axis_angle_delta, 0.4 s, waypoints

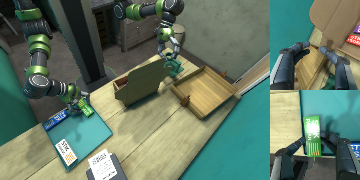R 539 -230 808, 24 13 -96, 21 -97 -8, 37, tips 0 -33 145, 12 22 146, -12 21 146. L 638 231 1008, 81 -32 -49, -59 -38 -71, 26, tips 0 22 146, 12 -21 146, -12 -21 146. Base. Camera 926 -194 1413, -45 35 -82, 56 82 5

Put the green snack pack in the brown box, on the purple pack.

right position: 0.3 1.7 4.8; rotation: -0.02 0.04 -1.00 1.1; gripper: 2.2; thumb: 0.0 0.9 -0.2; index: 0.0 -0.6 -0.2; middle: 0.0 -0.9 -0.2
left position: 0.0 0.0 0.0; rotation: -0.43 -0.90 -0.06 0.1; gripper: 2.6; thumb: 0.0 0.0 0.0; index: 0.0 0.0 0.0; middle: 0.0 0.0 0.0
base: 0.0 0.0 0.0
